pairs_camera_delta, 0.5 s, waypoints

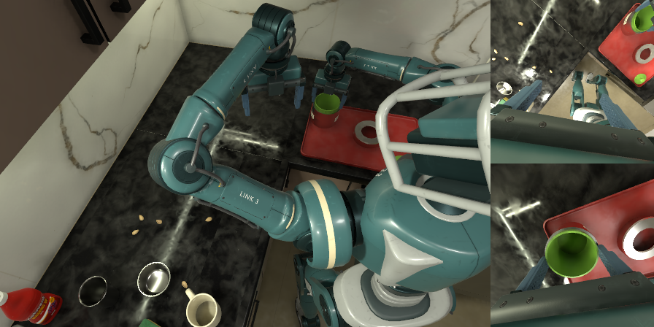R 303 -228 1106, 7 53 84, 92 30 -26, 92. L 64 -137 715, 7 54 84, 99 -15 2, 110. Base. Camera 927, -7 -54 -84

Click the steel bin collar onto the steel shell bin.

R: position x=-1 y=-6 z=-9 rotation rx=+0.1 ry=+0.0 rz=+0.0 grip=+14
